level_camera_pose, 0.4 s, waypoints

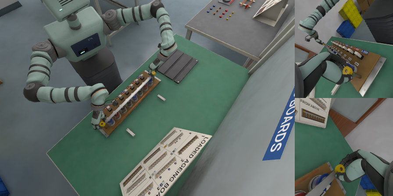R -272 729 226, 0 100 0, -39 0 -92, 22, tips 14 22 105, 20 57 106, 5 57 106. L 18 730 568, 0 100 -1, 80 0 60, 22, tips 14 -22 105, 21 -57 106, 5 -57 106. Base. Camera 832, -3 89 46, 100 3 0
R432682307500600500461500408022t500500500i500500500m500500500 L504682392500600499580500560022t500500500i500500500m500500500 B500500500

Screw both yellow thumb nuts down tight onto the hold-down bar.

R432682307499600500524500403031t500494500i500505500m500505500 L505682392500600500528500596031t500506500i500494500m500495500
